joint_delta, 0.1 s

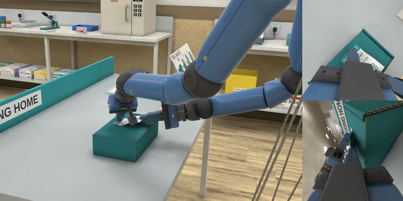R joints -5 -5 75 107 -24 -20, 561 -86 102, 86 47 -20, -21 -4 -98, 0. L joints -21 26 56 23 -44 -35, 654 -68 96, 48 -47 -74, -70 -71 0, 0. Torso joints 771. Base. Camera -19 907 546, 46 -83 -31, -87 -49 2

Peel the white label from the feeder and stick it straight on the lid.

R501500501498499502515 L500502495501502499500 B500500500
